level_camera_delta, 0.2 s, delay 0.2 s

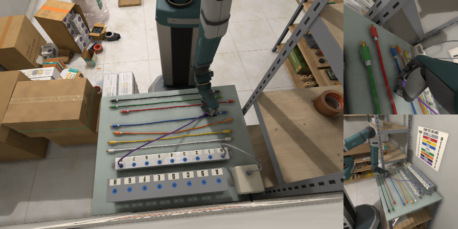R 146 829 407, -18 95 -25, 57 -11 -81, 0, tips 18 36 106, 18 58 108, 6 43 74. Base. Camera 827, -3 90 44, 100 3 0

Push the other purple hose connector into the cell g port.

R499501501500500500499t500503501i500499500m500500501 B500500500
